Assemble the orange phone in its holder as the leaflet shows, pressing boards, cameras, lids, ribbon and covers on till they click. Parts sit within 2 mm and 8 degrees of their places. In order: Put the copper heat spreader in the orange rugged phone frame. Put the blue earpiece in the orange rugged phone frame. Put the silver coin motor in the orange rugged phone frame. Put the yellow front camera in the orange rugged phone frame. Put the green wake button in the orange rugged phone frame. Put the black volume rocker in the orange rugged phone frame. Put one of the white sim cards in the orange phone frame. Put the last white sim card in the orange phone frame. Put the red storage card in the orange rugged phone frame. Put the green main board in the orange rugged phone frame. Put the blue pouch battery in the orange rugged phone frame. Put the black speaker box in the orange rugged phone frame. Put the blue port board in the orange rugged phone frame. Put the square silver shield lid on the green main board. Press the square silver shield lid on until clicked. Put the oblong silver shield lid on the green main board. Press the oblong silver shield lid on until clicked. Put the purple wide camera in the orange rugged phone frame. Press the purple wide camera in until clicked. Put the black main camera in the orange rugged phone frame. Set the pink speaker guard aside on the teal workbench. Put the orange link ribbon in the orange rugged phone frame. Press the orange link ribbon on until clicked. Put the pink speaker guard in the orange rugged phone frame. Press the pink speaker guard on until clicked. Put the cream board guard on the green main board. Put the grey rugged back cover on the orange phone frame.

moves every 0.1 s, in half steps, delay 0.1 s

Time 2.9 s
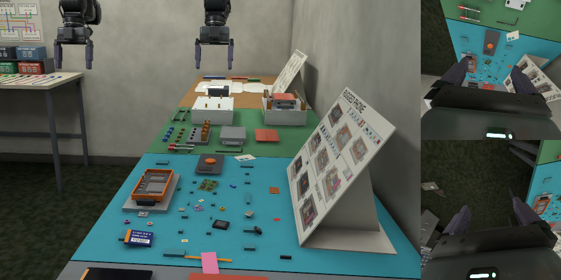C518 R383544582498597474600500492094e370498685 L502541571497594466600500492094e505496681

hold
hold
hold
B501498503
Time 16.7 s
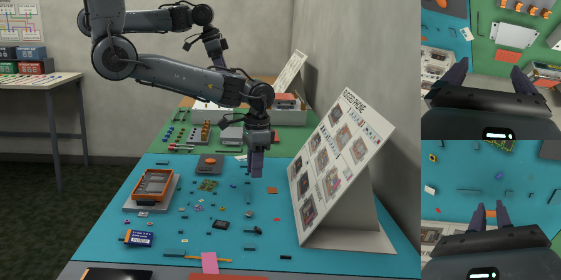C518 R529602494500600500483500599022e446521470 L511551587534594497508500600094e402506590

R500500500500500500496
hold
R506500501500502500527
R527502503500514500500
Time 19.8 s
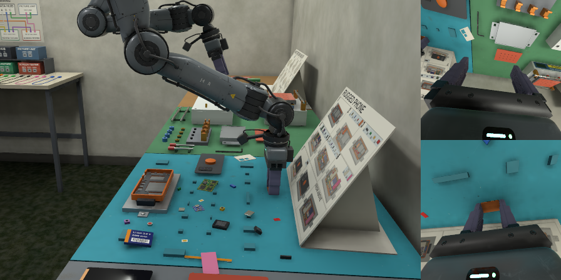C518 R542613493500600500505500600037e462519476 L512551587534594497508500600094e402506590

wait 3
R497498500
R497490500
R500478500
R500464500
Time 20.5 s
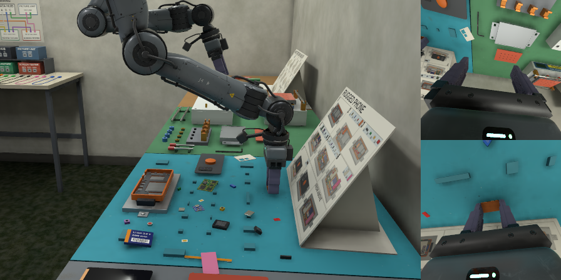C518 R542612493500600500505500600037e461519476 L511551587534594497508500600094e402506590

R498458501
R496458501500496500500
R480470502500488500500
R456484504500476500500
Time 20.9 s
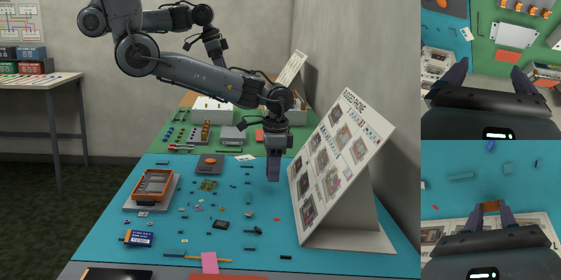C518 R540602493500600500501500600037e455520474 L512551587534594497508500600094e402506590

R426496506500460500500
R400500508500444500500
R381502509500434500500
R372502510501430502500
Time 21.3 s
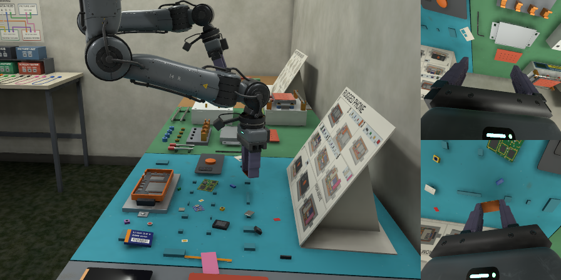C518 R519602494501600500462500592037e437521465 L512551587534594497508500600094e402506590

R369500513500428503500
R372500513500426500500
R371502511500426500500
R371502511501428502500
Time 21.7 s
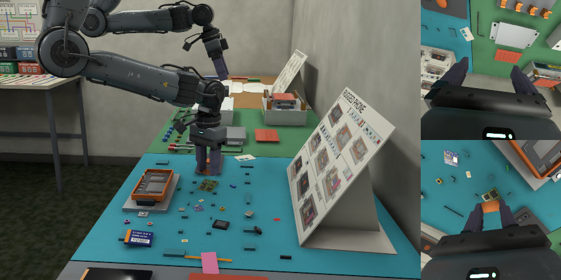C518 R490602497501600499418501558037e420516448 L511551587534594497508500600094e402506590

R381500512501432502500
R393502512500440500500
R414504507500452500500
R444508504501468502500
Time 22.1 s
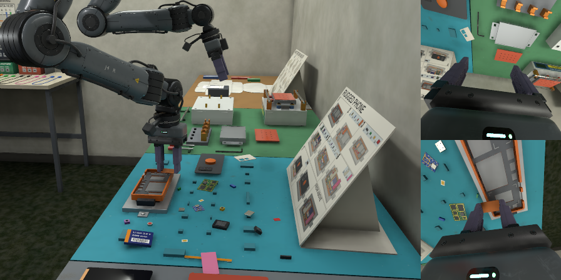C518 R467602498501600499401501515037e421509430 L511551587534594497508500600094e402506590

R471508504501482502500
R490508503
R498504501
R500502500
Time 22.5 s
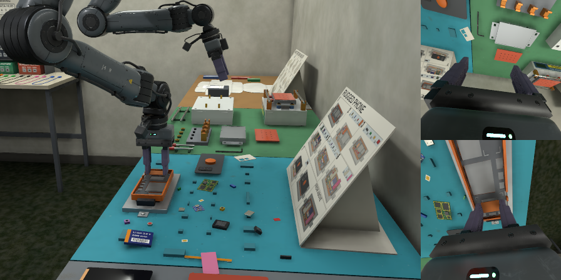C518 R463604499500600500400500507037e423509428 L512551587534594497508500600094e402506590

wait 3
R503500500
hold
R501502502
R501504502
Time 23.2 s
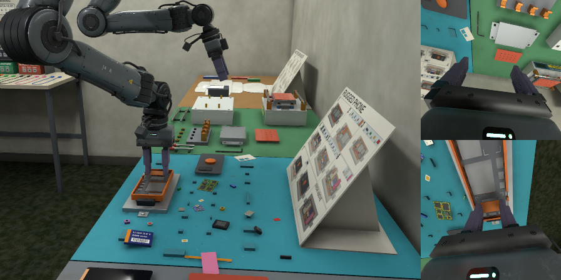C518 R463604499500600500400500508037e423509428 L511551587534594497508500600094e402506590

R501506502
R500506500
R500506500
R500508500
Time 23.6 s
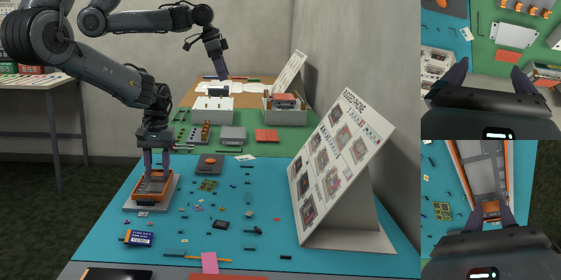C518 R463605499500600500400500508037e423509429 L511551587534594497508500600094e402506590

R500508500
R498506501
R498504501
R500502500
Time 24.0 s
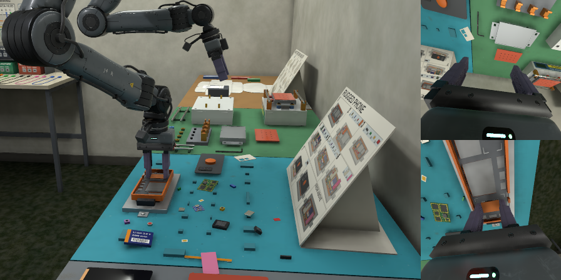C518 R463607499500600500400500508037e423510429 L511551587534594497508500600094e402506590

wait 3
R500500500500500500510
R500500500500500500503
hold
hold
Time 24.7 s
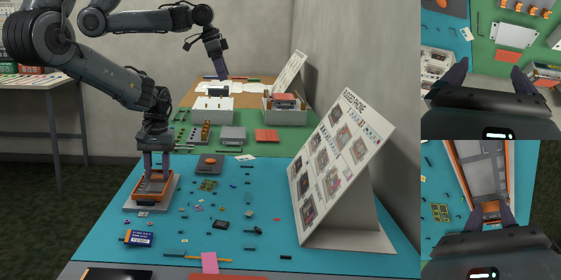C518 R463607499500600500400500508037e423510429 L511551587534594497508500600094e402506590

R500498500
R500494500
R500488500
R500482500
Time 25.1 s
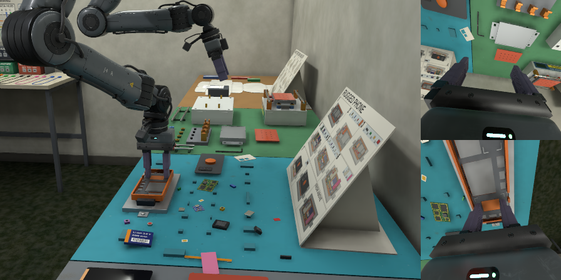C518 R463605499500600500400500508040e423509429 L511551587534594497508500600094e402506590

R504480499500502500500
R516486498500508500500
R539492496500518500500
R569498497500534500500
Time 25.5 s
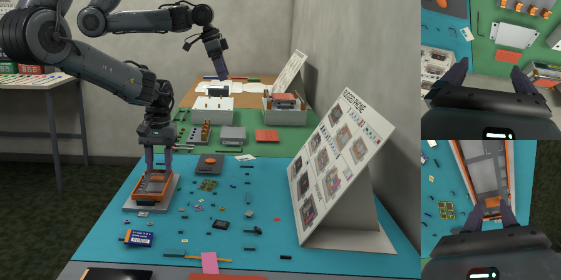C518 R467602499500600500401500515040e421510431 L511551587534594497508500600094e402506590

R594502497500546500500
R609502494500552500500
R615502492500556500500
R615502492500558500500
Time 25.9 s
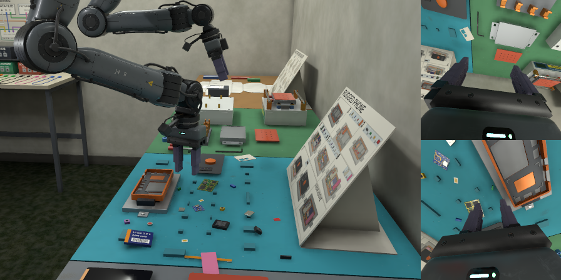C518 R490603498500600500414499551040e421516448 L511551587534594497508500600094e402506590

R610500492499554498500
R599500493499548498500
R575500495499536498500
R545500497500520500500
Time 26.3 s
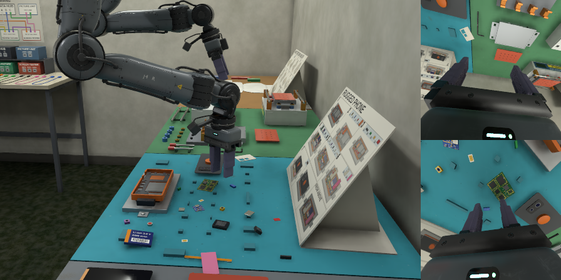C518 R511603497500600500437500578040e432521461 L512551587534594497507500600094e402506590

R518500497500510500500
R504500499
hold
hold
R500510500500500500496
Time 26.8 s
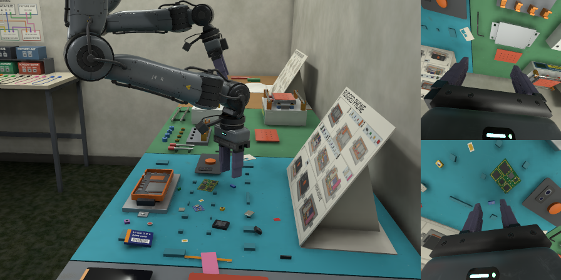C518 R513603497500600500441500581040e434521462 L511551587534594497508500600094e402506590

R500520500
R500530500
R500536500500498500496
R500532500
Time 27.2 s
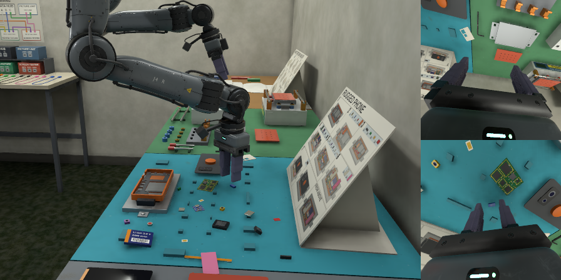C518 R513608497500600500441500581033e436521463 L511551587534594497508500600094e402506590

R500522500499500498496
R500514500
R500508500500500500496
hold
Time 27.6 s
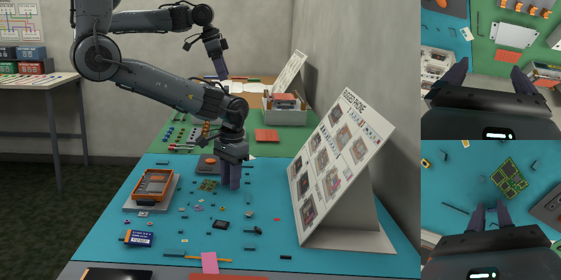C518 R513613497500600500441500581025e438521462 L511551587534594497508500600094e402506590

hold
hold
R500500500500500500493
hold
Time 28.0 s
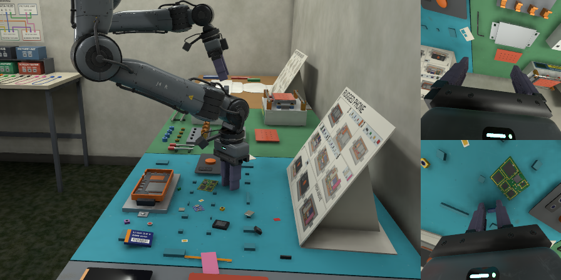C518 R513613497500600500441500581018e438521463 L511551587534594497508500600094e402506590

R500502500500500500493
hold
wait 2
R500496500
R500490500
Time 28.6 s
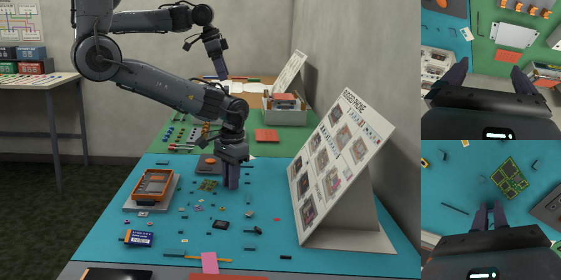C518 R513613497500600500441500581017e438521462 L511551587534594497508500600094e402506590

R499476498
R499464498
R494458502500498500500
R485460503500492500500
